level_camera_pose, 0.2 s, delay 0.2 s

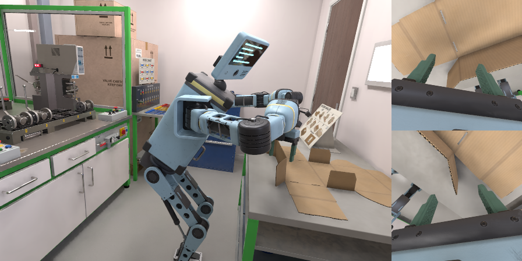R 387 343 928, 3 100 -1, 70 -3 -71, 80. L 542 337 1249, 3 100 0, -71 2 -70, 80. Base. Camera 485, 2 26 96, 100 -6 0
R597586482503600499570497429080 L636584562503600500429502430080 B500500500

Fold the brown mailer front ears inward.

R597586482503600499569497428080 L621585580504600499410503456080
